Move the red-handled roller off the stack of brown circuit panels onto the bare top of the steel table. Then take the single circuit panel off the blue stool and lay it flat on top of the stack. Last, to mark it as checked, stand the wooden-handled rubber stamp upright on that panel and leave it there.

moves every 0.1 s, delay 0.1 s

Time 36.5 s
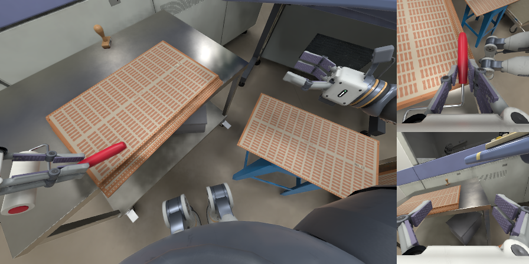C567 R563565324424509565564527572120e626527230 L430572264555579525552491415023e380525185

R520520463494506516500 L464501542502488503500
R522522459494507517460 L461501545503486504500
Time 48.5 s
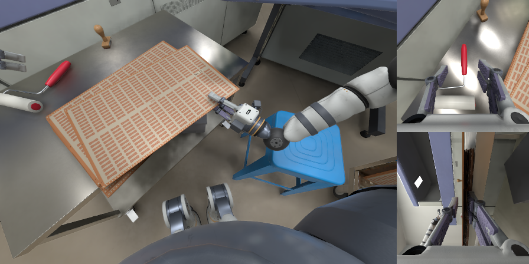C567 R511593320422500562500600500020e597541299 L363565334507579561597510476065e382505238

Le509484509
Le510484509
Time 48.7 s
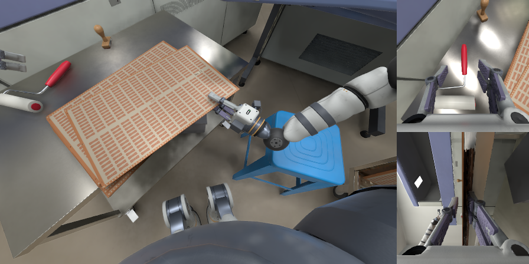C567 R511592320422500562500600500020e598541298 L362565334507579561597510476065e384502239

Le511484510
R501500499 L502501502500499500500e510487509
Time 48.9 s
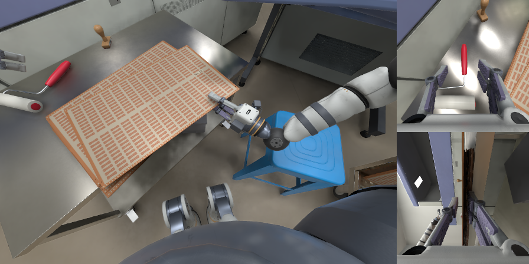C567 R511592320422500562500600500020e598541299 L362565334507579561597510476065e386499241

R504500496 L506502507502498500500e507492507
R509500490 L513504515506496499500
